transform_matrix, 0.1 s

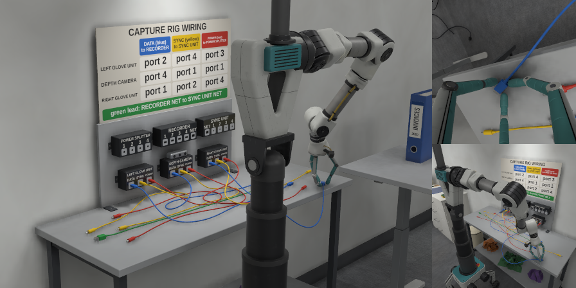R 264 -661 13, 7 -30 -95, 74 65 -15, 24, tips 0 -20 199, 13 8 196, -17 10 200. Base. Camera -1193 1428 843, 68 -69 -26, -71 -70 1
matrix: -0.666 0.742 0.070 0.264 0.695 0.653 -0.301 -0.661 -0.269 -0.152 -0.951 0.013; gripper: 0.024; thumb: 0.000 -0.020 0.199; index: 0.013 0.008 0.196; middle: -0.017 0.010 0.200
base: 0.000 0.000 0.000

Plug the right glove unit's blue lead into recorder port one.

matrix: -0.667 0.742 0.069 0.261 0.695 0.653 -0.301 -0.663 -0.268 -0.153 -0.951 0.002; gripper: 0.028; index: 0.018 0.011 0.200; middle: -0.017 0.011 0.199
